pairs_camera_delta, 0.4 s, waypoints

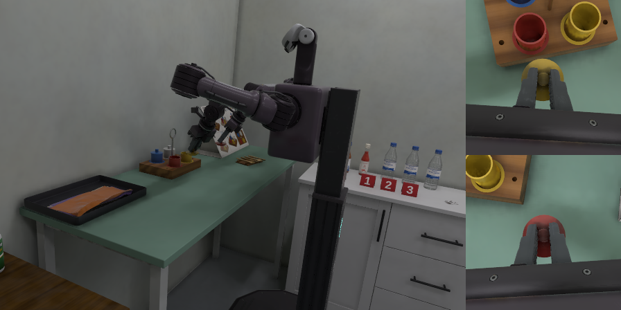R -58 -75 1678, -60 74 30, 21 -23 95, 14. L -172 -29 1479, -47 69 55, 66 -13 74, 14. Base. Camera 489, 8 -96 -25

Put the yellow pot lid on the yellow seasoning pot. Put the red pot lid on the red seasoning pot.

R: position x=+32 y=-12 z=+58 rotation rx=-0.1 ry=+0.5 rz=+0.1 grip=-14 | L: position x=+14 y=-15 z=+84 rotation rx=+0.6 ry=-5.4 rz=-1.1 grip=-14 | base forward=+0 left=+0 turn_left=+0.0
